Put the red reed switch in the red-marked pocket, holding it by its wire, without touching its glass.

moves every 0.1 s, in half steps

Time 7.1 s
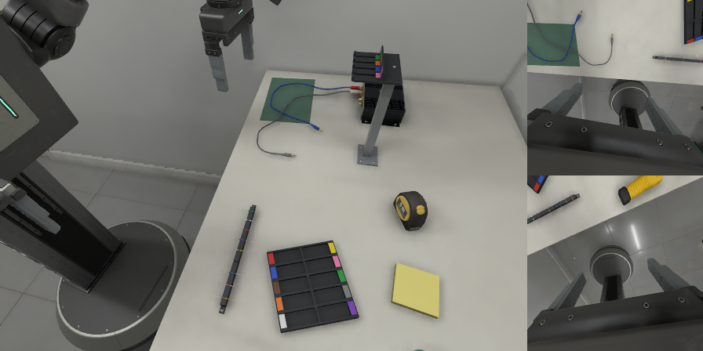C552 R420580284500600500462500407110e367487253 L483579382500600500461500408110e446502433

L500500500500500500460
L501508489499500498460
L502520470496498498460
L505536448495496497460
L509550424491494495460
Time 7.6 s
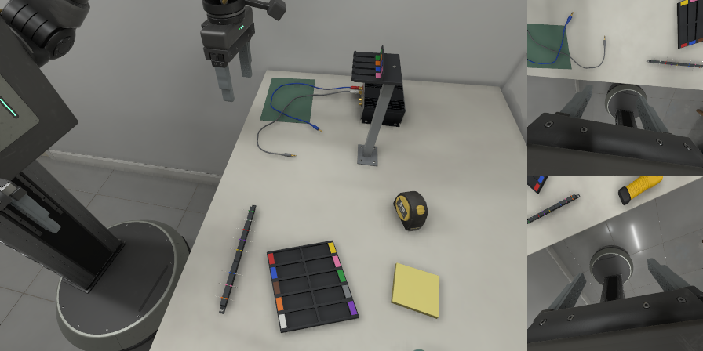C552 R420580284500600500462500407110e367487253 L484584376502600498463499407078e449505430

L511560410485492491460
L511564407484492490460e543556471
L509566411481492489460
L510568413480490488500
L510570413480490488500
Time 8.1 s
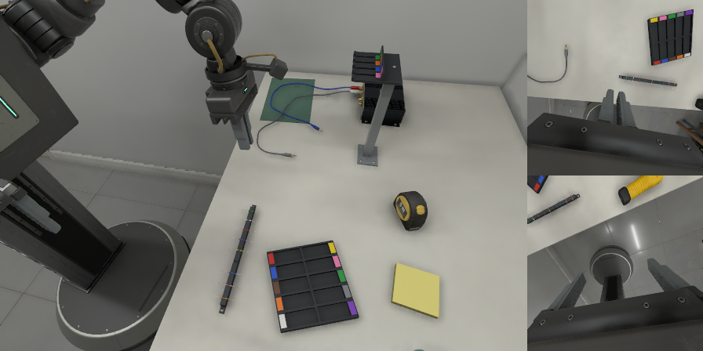C552 R421580284500600500462500407110e367488253 L487603350512598483471487405008e459518420

L510572413480490488500e547598469
L510574416483490488500e552632469
L510578426484492490500e540630464
L509578434488494491500e523600459
L505574445493496495500
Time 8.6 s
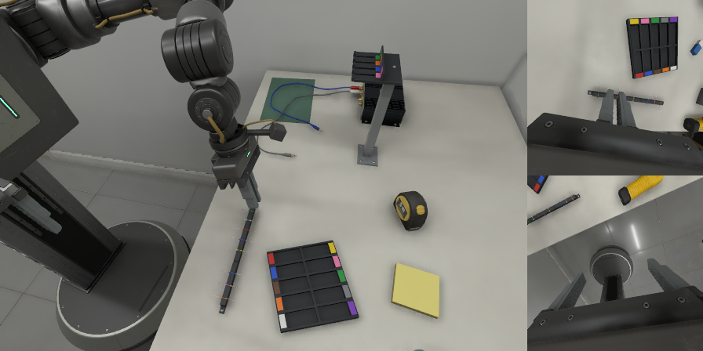C552 R421580284500600500462500407110e367488253 L489622331521594472476477406008e469546410

L500558462496498498500
L498540478
L501522492
hold
L500502500
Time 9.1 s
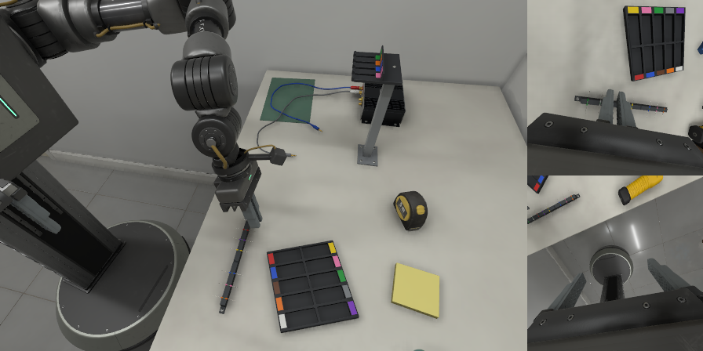C552 R421580284500600500462500407110e367487253 L489631325522593471476476406008e470554405

hold
hold
L500502500
L500508500
L498516497
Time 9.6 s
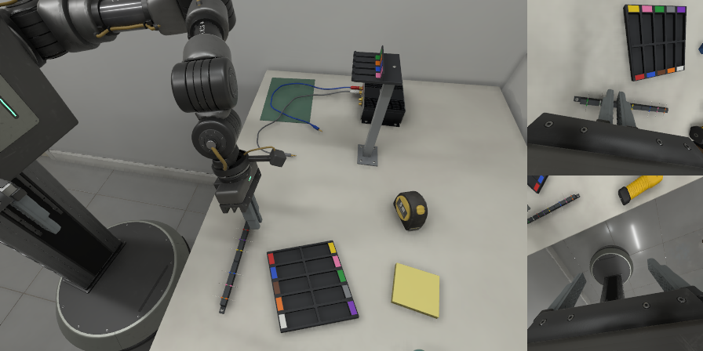C552 R420580284500600500462500407110e367488253 L489633325522593471476476406008e470555405

L498522494499500498500
L498524494
L499520496
L499514496
L498510497
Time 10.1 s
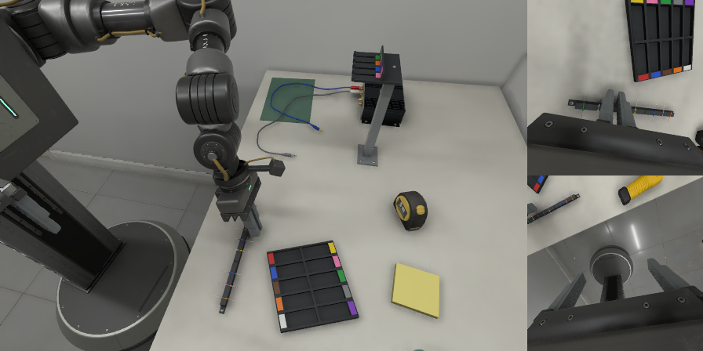C552 R421580284500600500462500407110e367487253 L489638324523593470476476406008e470558403

hold
hold
L500500500500500500492
hold
hold
hold
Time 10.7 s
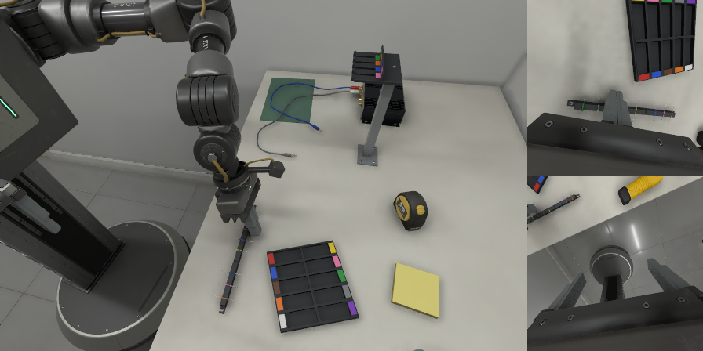C552 R420580284500600500462500407110e367488253 L488638324523593470476476406000e470559403

hold
hold
L500490500
L502480499
L509468495503502498500
L519460488508504497500e493460472
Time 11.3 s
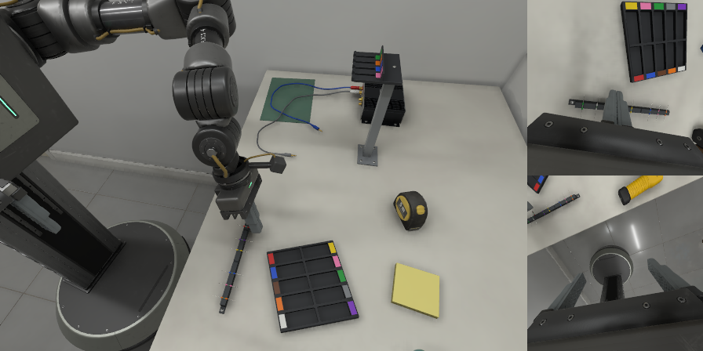C552 R421580284500600500462500407110e367488253 L490633323524593471475477406000e470556403

L537464476514502492500
L552476466519496485500
L551490468519484485500
L541498475514474489500
L532504482510468490500
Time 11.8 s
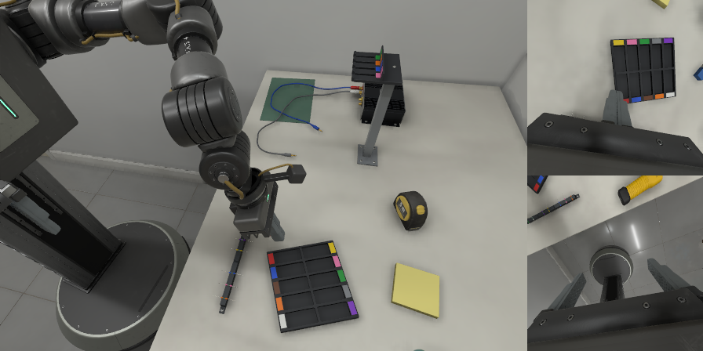C552 R420580283500600500462500407110e367487253 L502629315535593488486493401000e465550383

L529506485508466491500e475524426
L524510486509468493500e472538428
L523514487508470494500e469538428
L521516488506476495500
L520518490505482496500
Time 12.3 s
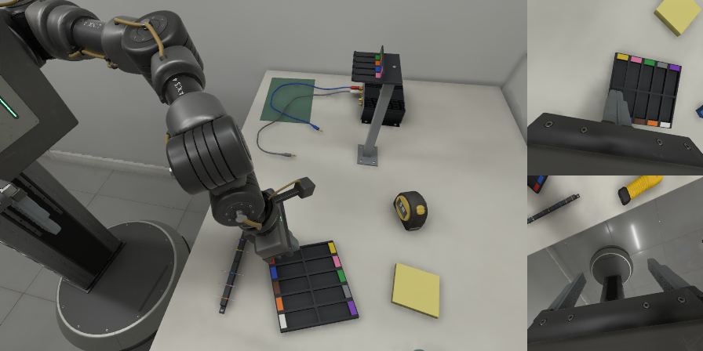C552 R421580283500600500462500407110e367488253 L508632312541591505512500401000e457558364

L514518492
L506518495
hold
L501504502499500498500
L500500500
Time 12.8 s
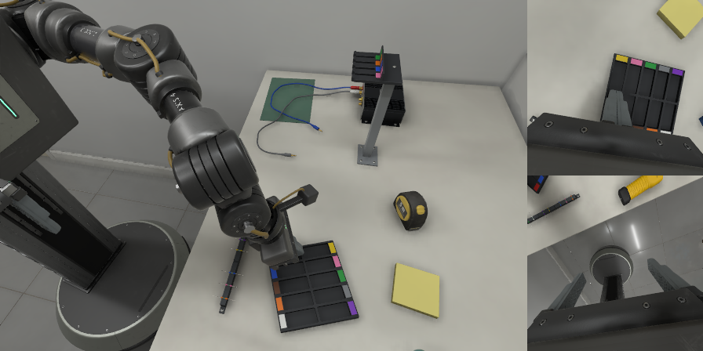C552 R421580284500600500462500407110e367488253 L510635311541591506515500401000e454561359

hold
hold
L500504500
L498510501
L498514501
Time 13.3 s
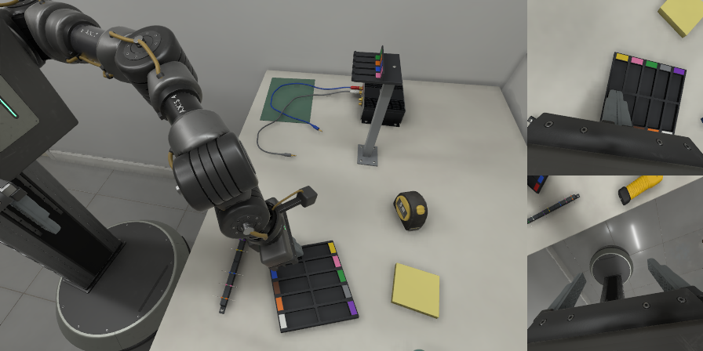C552 R420580284500600500462500407110e367488253 L509637311541591506514500401000e455561359

L500516500
L500512500
L500506500
L500502500
hold
hold
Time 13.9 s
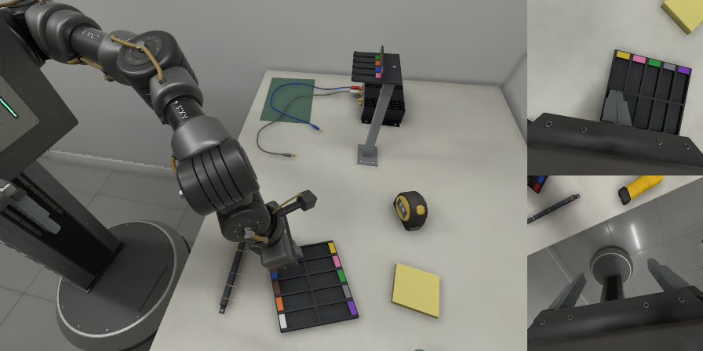C552 R420580284500600500462500407110e367488253 L509639311541591506514500401000e454563359

L500500500501500502510
L500500500501500502506
L500498500
L498492501
L498482501
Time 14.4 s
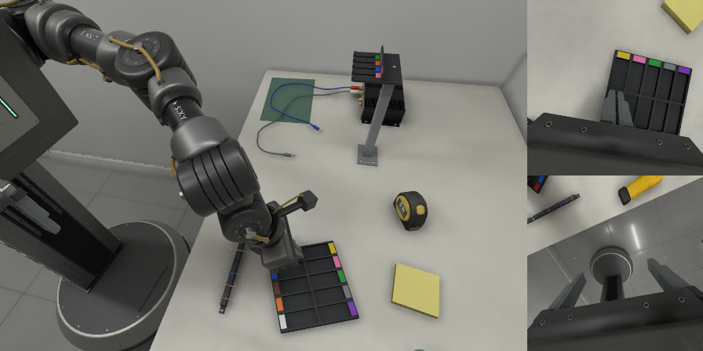C552 R420580284500600500462500407110e367488253 L509639311541591506514500401002e454563358

L500468500
L499456498500504500540
L493446498500512500540
L488436497500522500540
L476434496500530500540
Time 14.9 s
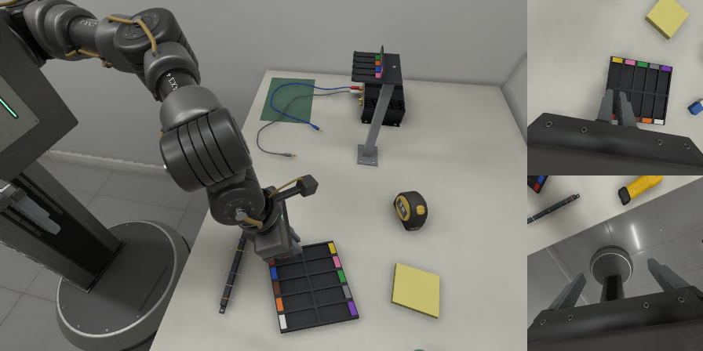C552 R420580283500600500462500407110e367488253 L508628310541591504508500400010e457555363

L464436493500532500540e516440546
L461450492500526500540e508444532
L464464493501518502540e499454518
L479482496500508503540e499476508
L493494498498502501535e500490503
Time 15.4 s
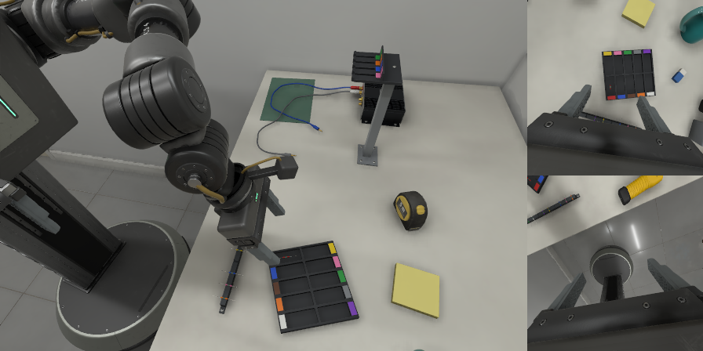C552 R420580284500600500462500407110e367487253 L499614309541591494485500401089e459542371

L500500500500500500500
hold
hold
hold
hold
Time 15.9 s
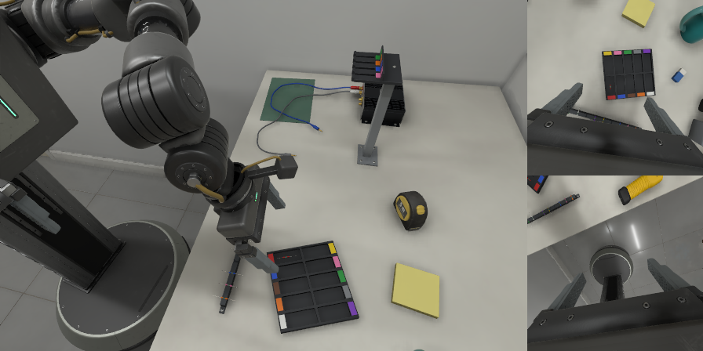C552 R420580284500600500462500407110e367487253 L499614309541591494485500401110e458542370

hold
hold
hold
hold
hold
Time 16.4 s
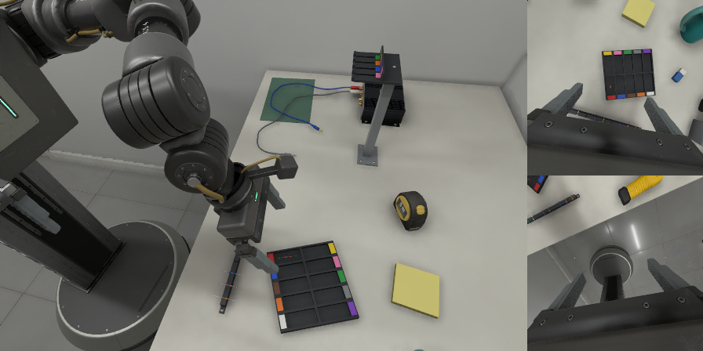C552 R420580284500600500462500407110e367487253 L499614309541591494485500401110e458542370

hold
hold
hold
hold
hold
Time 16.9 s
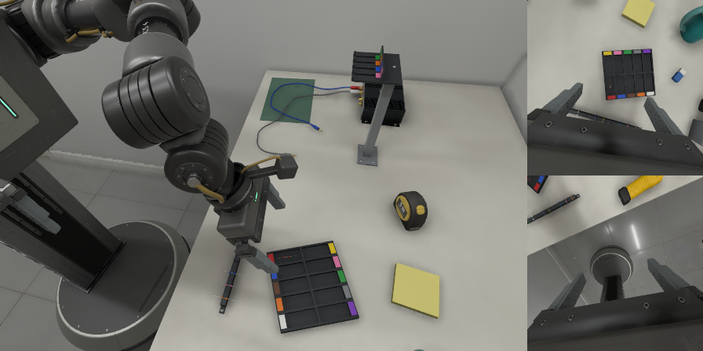C552 R420580284500600500462500407110e367487253 L499614309541591494485500401110e458542370

done
